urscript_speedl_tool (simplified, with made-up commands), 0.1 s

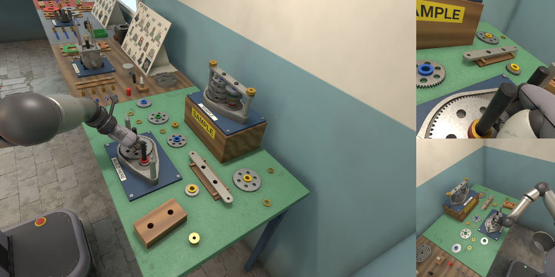R -188 581 590, 18 89 41, 85 6 -52, 23, tips 13 14 90, 13 64 92, 5 36 62, -9 34 55. Base. Camera 636, 7 67 74, 99 -10 0

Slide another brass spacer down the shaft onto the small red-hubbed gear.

speedl(in_tool([0.089, -0.011, -0.181, 0.00, 0.00, 0.00]), a=5)
rq_move(181)
set_thumb([0.000, 0.000, 0.000])
set_index([0.000, 0.000, 0.000])
set_middle([0.000, 0.000, 0.000])
set_ring([0.000, 0.000, 0.000])
set_base([0.000, 0.000, 0.00])
